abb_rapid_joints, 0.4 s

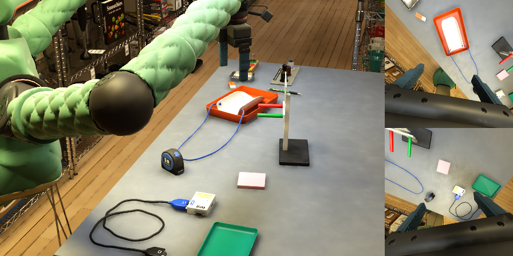R joints 151 67 -125 115 -61 102 -136, 584 -415 360, 0 0 -100, 0 -100 0, 110. L joints 122 32 -98 92 -63 98 -120, 766 91 376, 0 0 -100, 0 -100 0, 110. Torso joints 563. Camera -22 -1717 871, 32 85 -43, 93 -36 -2
T_ROB_R: MoveAbsJ [151.3,67.0,-124.5,115.3,-61.1,101.7,-135.5], vmax, fine, tool0;
T_ROB_R: g_MoveTo 110.0;
T_ROB_L: MoveAbsJ [121.9,32.4,-98.0,91.9,-63.2,98.2,-120.4], vmax, fine, tool0;
T_ROB_L: g_MoveTo 110.0;
Set_torso [563.2];

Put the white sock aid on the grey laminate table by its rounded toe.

T_ROB_R: MoveAbsJ [151.2,66.9,-124.5,115.3,-61.0,101.7,-135.5], vmax, fine, tool0;
T_ROB_L: MoveAbsJ [120.9,32.4,-98.7,91.7,-64.1,97.4,-119.0], vmax, fine, tool0;
